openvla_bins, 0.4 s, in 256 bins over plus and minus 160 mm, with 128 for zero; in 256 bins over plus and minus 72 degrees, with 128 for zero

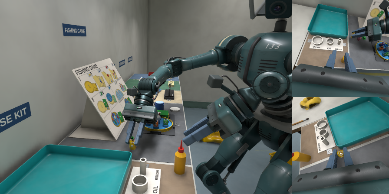R -42 139 604, -24 85 -47, -95 -11 29, 19. L 108 100 476, -72 58 37, 25 -28 93, 26. Base. Camera 374, 1 -95 -30

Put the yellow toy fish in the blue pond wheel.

141 88 182 128 128 128 23 128 128 128 128 128 128 61 128 128 128
